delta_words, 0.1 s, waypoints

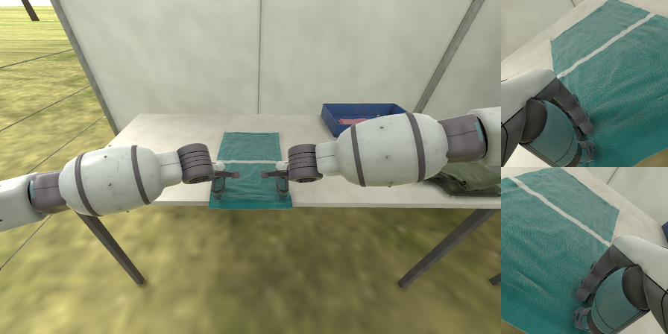R 114 532 514, 0 100 1, 0 -1 100, 11, tips 22 42 153, 30 74 154, 6 74 154. L -114 532 512, 0 100 0, 0 0 -100, 11, tips 21 -42 153, 30 -74 154, 6 -74 154. Base. Head 0 39. Camera 555, 0 63 78, 100 0 0

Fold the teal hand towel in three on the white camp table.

R left 1 down 2 near 8 cw 1 open 2t500498501i500500500m500500500 L left 1 down 2 near 7 tipaway 0 open 1t500501500i499500500m500500500 B500500500 E504501
